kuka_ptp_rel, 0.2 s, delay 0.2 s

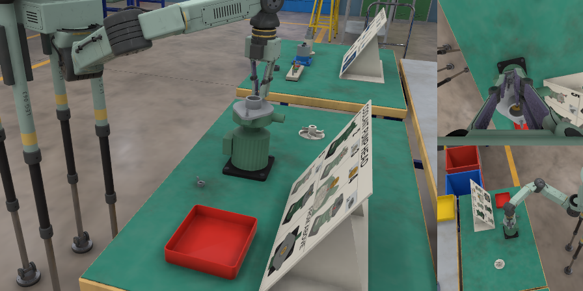R joints 20 113 -83 82 -68 99 -32, 727 225 207, 0 0 -100, 99 13 0, 15. Torso joints 581. Base. Camera 1318 -735 585, -54 71 -44, 79 62 3

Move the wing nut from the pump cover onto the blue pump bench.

PTP_REL {A1 -0.30, A2 -0.85, A3 0.90, A4 -0.14, A5 -0.96, A6 0.93, A7 -22.56}
GRIP(8.9)
SET_torso({t1 0.9})
